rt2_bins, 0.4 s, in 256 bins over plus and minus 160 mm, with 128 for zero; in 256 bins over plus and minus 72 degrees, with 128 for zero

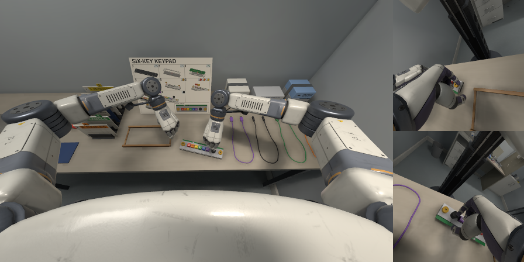R 399 -86 61, 0 0 -100, -97 25 0, 15, tips 15 26 124, 15 69 125, 7 43 74, -10 40 66, -21 39 60. L 436 131 93, 0 0 -100, 82 57 0, 16, tips 15 -25 124, 15 -69 126, 7 -44 74, -10 -40 66, -22 -39 59. Base. Head 0 58. Camera 119 0 627, 53 0 -85, 0 -100 0

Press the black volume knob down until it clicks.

0 129 128 123 127 129 128 215 128 128 128 128 128 128 128 128 128 128 128 128 128 128 128 128 128 128 128 128 128 212 128 128 128 128 128 128 128 128 128 128 128 128 128 128 128 128 128 128 128 128
